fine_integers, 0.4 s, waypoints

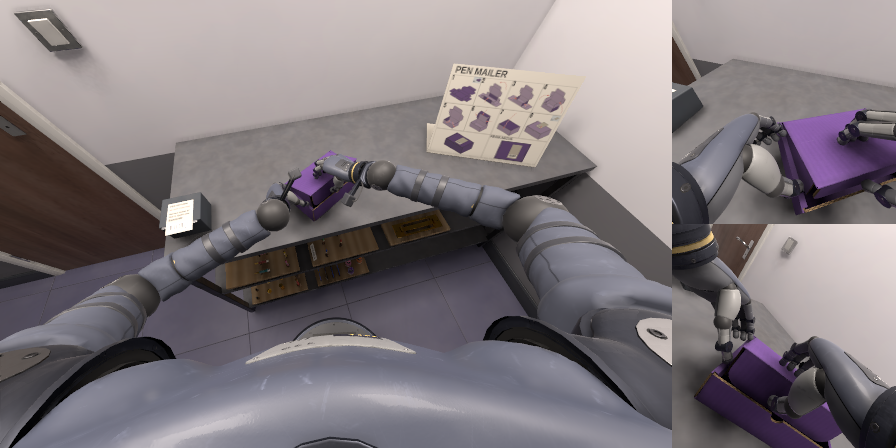R 586 6 906, 27 31 -91, 60 69 41, 49, tips 15 15 125, 22 78 126, 4 78 125, -13 73 121, -27 75 110. L 551 102 882, 42 -45 -79, -69 -72 5, 73, tips 15 -3 124, 21 -90 125, 4 -91 126, -13 -91 122, -27 -93 108. Base. Head -3 60. Camera 112 -3 1460, 50 -3 -87, -5 -100 0
58579,650,90643,10222,27522,5823,4856,1465,1454,12478,2157,7786,12555,374,7833,12527,-1277,7298,12144,-2699,7469,10950,55075,10240,88235,25355,-10020,8503,7251,1509,-299,12449,2100,-9026,12526,391,-9074,12555,-1294,-9132,12192,-2741,-9268,10796,0,0,0,-516,10527

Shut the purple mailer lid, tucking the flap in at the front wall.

59103,-446,89352,10044,28475,4053,5258,1431,1169,12493,2167,8010,12564,377,7982,12541,-1277,7499,12144,-2698,7768,10950,55051,10284,86597,25588,-9947,8215,7507,1017,-247,12412,1698,-9284,12538,395,-9090,12557,-1290,-9106,12191,-2769,-9233,10805,6,0,-1,-528,10520
